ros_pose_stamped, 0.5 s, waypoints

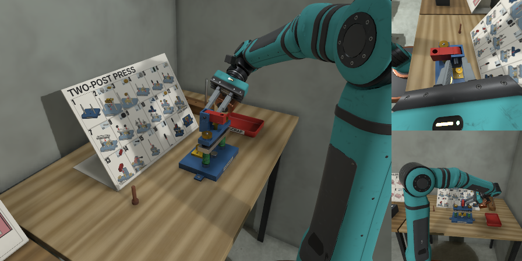R 372 -355 161, 36 75 -55, 93 -26 26, 25. Camera 245 383 530, 20 -84 -51, -97 -24 1
pose: {position: {x: 0.3723, y: -0.3550, z: 0.1614}, orientation: {x: -0.664, y: -0.580, z: -0.435, w: 0.185}}
gripper: {position: 0.0254}

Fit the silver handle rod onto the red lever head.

pose: {position: {x: 0.4087, y: -0.5171, z: 0.2055}, orientation: {x: -0.764, y: -0.605, z: -0.204, w: 0.093}}
